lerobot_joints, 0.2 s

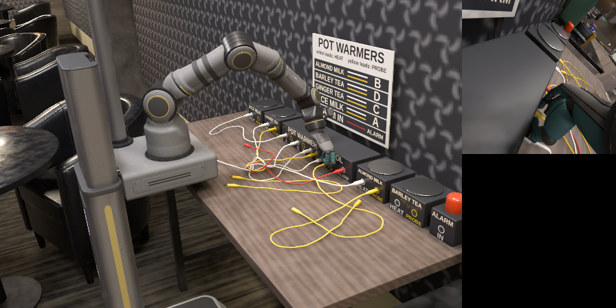R joints 31 54 31 89 -66 57 130, 525 -139 850, 8 17 -98, -10 -98 -18, 11, tips 14 22 90, 15 56 92, 6 36 62. Torso joints 593. Base. Camera -273 -1313 1513, 34 85 -40, 91 -40 -7
{"j1.pos": 31.2, "j2.pos": 53.9, "j3.pos": 30.6, "j4.pos": 88.8, "j5.pos": -65.8, "j6.pos": 57.5, "j7.pos": 129.7, "grip.pos": 14, "thumb_x.pos": 14.4, "thumb_y.pos": 22.5, "thumb_z.pos": 90.4, "index_x.pos": 14.6, "index_y.pos": 55.6, "index_z.pos": 91.7, "middle_x.pos": 5.6, "middle_y.pos": 36.4, "middle_z.pos": 61.7, "t1.pos": 592.6, "forward.pos": 0.0, "left.pos": 0.0, "turn_left.pos": 0.0}

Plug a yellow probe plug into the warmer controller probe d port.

{"j1.pos": 33.7, "j2.pos": 49.6, "j3.pos": 33.1, "j4.pos": 92.1, "j5.pos": -64.9, "j6.pos": 58.8, "j7.pos": 128.5, "grip.pos": 15, "thumb_x.pos": 14.7, "thumb_y.pos": 21.5, "thumb_z.pos": 90.3, "index_x.pos": 14.5, "index_y.pos": 56.8, "index_z.pos": 91.6, "middle_x.pos": 5.6, "middle_y.pos": 36.4, "middle_z.pos": 61.3, "t1.pos": 591.7, "forward.pos": 0.0, "left.pos": -0.1, "turn_left.pos": 0.0}
